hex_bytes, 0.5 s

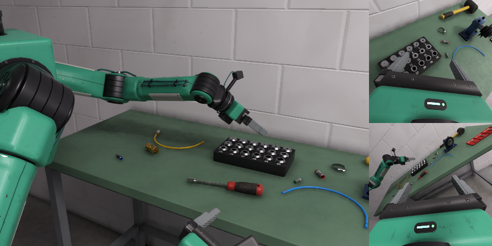R 85 352 421, 51 20 84, 74 41 -54, 110. L 215 382 1003, 75 63 20, 25 1 -97, 110. Camera 1395, 0 35 94, 100 1 0

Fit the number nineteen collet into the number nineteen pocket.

80080080080080080000082780172A800800800000
